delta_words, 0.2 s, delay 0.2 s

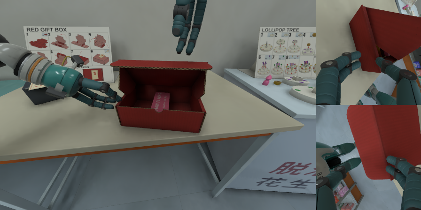R 47 10 236, -22 92 -33, 34 39 85, 75, tips 0 -47 146, 12 45 147, -12 45 147. L -136 170 267, 72 64 27, 69 -61 -40, 30, tips 0 24 146, 12 -23 147, -12 -23 147. Base. Head 0 35. Camera 244, 0 57 82, 100 0 0

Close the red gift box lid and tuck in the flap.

R left 35 down 36 away 11 tipaway 6 ccw 14 tipright 7 open 1t500500500i500500500m500500500 L down 3 tipaway 0 close 2t500497500i500500500m500499500 B500500500
